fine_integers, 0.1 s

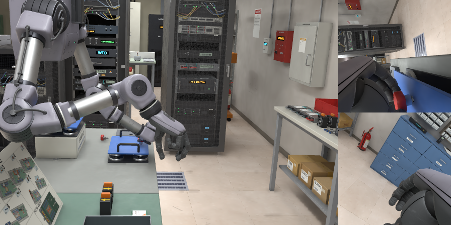R 429 -381 303, 0 0 -100, 100 0 0, 31, tips 15 24 125, 22 69 125, 5 69 125, -11 40 66, -27 37 59. L 346 462 83, -67 46 -59, -54 -84 -3, 25, tips 16 -25 124, 22 -68 126, 5 -64 124, -12 -43 56, -28 -40 51. Base. Camera 344 -1383 668, 7 97 -23, 100 -7 4
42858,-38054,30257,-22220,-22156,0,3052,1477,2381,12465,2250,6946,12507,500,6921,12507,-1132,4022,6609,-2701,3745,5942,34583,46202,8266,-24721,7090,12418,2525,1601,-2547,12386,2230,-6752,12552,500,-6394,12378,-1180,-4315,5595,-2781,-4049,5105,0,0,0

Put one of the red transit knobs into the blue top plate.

42874,-38049,30254,-22207,-22193,23,3090,1478,2389,12465,2231,7016,12474,500,6915,12552,-1141,4022,6554,-2733,3747,5895,34641,46132,7952,-24777,7145,12408,1058,1847,-5444,11290,2080,-4999,12003,500,-5340,12041,-1171,-4323,5597,-2762,-4060,5107,6,6,0
